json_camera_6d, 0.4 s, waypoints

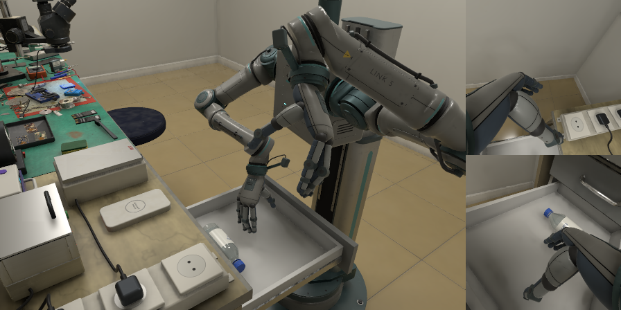R 91 189 1028, 34 81 48, -60 58 -55, 93, tips 15 -10 122, 21 103 119, 4 105 123, -12 106 119, -29 102 98. L 72 16 534, -61 76 22, -62 -63 47, 93, tips 15 10 122, 21 -103 119, 4 -105 123, -13 -106 119, -28 -102 98. Camera 1276, 0 -86 -51
{"right": {"position": [0.091, 0.189, 1.028], "rotation": [0.725, 0.100, -0.681, -0.599, 0.579, -0.553], "gripper": 0.093, "thumb": [0.015, -0.010, 0.122], "index": [0.021, 0.103, 0.119], "middle": [0.004, 0.105, 0.123], "ring": [-0.012, 0.106, 0.119], "little": [-0.029, 0.102, 0.098]}, "left": {"position": [0.072, 0.016, 0.534], "rotation": [-0.493, -0.151, -0.857, -0.621, -0.628, 0.468], "gripper": 0.093, "thumb": [0.015, 0.010, 0.122], "index": [0.021, -0.103, 0.119], "middle": [0.004, -0.105, 0.123], "ring": [-0.013, -0.106, 0.119], "little": [-0.028, -0.102, 0.098]}}

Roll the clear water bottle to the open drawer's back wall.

{"right": {"position": [0.091, 0.189, 1.028], "rotation": [0.726, 0.102, -0.681, -0.600, 0.579, -0.553], "gripper": 0.071, "thumb": [0.076, 0.055, 0.105], "index": [0.025, 0.133, 0.100], "middle": [0.004, 0.132, 0.112], "ring": [-0.014, 0.122, 0.111], "little": [-0.033, 0.108, 0.094]}, "left": {"position": [0.072, 0.015, 0.534], "rotation": [-0.493, -0.152, -0.857, -0.621, -0.628, 0.469], "gripper": 0.093, "thumb": [0.015, 0.010, 0.122], "index": [0.021, -0.103, 0.119], "middle": [0.004, -0.105, 0.123], "ring": [-0.013, -0.106, 0.119], "little": [-0.028, -0.102, 0.098]}}
